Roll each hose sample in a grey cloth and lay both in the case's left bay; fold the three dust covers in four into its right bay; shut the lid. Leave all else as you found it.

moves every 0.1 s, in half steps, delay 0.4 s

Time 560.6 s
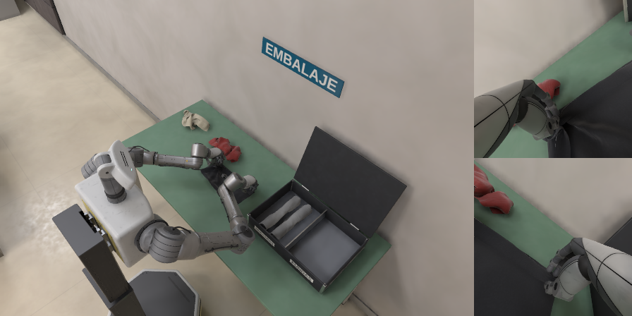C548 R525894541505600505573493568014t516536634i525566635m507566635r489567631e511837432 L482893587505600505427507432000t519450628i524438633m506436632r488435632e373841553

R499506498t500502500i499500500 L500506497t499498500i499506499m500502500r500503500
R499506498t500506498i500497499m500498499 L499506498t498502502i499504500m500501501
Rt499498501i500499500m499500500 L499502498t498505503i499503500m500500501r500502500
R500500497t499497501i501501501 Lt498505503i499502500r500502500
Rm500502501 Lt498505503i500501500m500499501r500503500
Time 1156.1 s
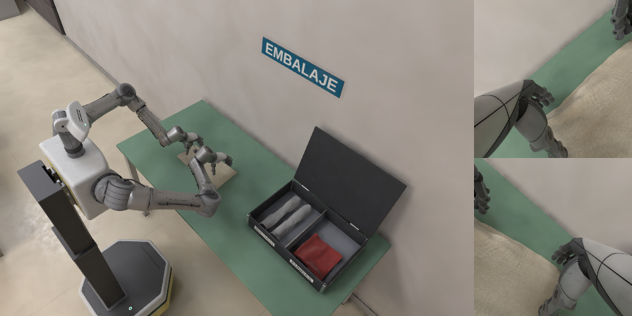C548 R486884574505600497572498569091t510497634i525605635m506605635r489606632e475822469 L445888616498600505428502431091t510503634i525395636m506395636r489395631e357787619

hold
Lm500501500r500502500
L497500500t501496500i500503500m500505500r500506500
L496502501t501493500i500507500m500508500r500509500
L494504502t502490500i500509500m500510500r500511500
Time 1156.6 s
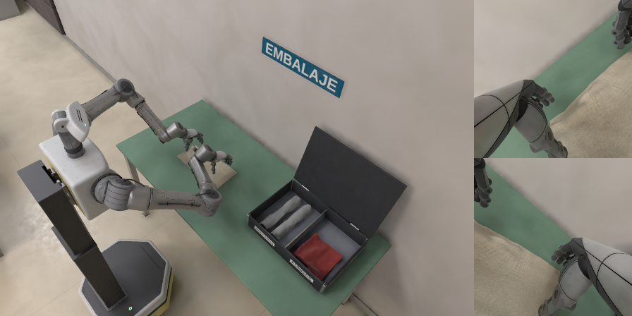C548 R486883574505600497572499569091t510498634i525604635m506605635r489606632e476821469 L446883616498600505428502431091t510502634i525395636m506395636r489395631e356784619

L496506501t502490500i500509500m500511500r500511500
L496504501t502490500i500509500m500511500r500511500
L496504501t502490500i500509500m500511500r500505500
L496504501498498501500t501492500i500509500m500505500r500505500
L496504501t500497500i500503500m500504500r500504500
L498502501t500497500i500504499
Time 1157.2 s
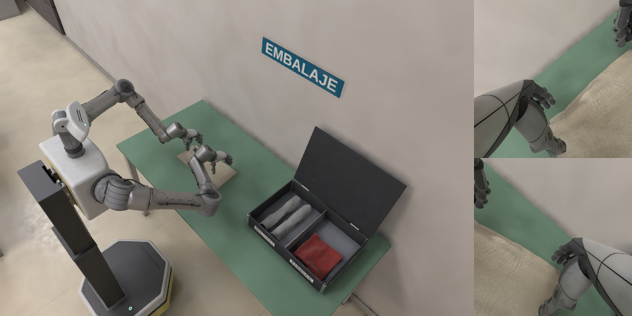C548 R486883574505600497572499569091t510498634i525604635m506605635r489606632e475821469 L445884616498600505428502431068t512491634i524406636m506408636r489409631e356785619

L496504501i500503499m500503499
L496504501499500498500t500490499i500507499m500504499
L496504501t500499500i500501500m500501500
L496504501m500499500
L496504501500498500500
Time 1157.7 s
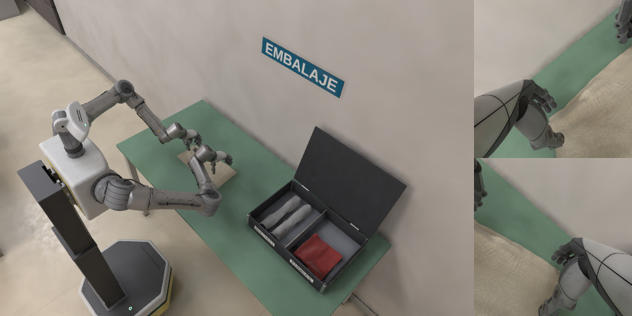C548 R486883574505600497572498569091t510498634i525604635m506605635r489606632e475821469 L445886617497600504428501430050t513482634i524415636m506417636r489416631e356786619

L496504501m500499500
L496506501
L496514501e508510494
L497524500
L499530498
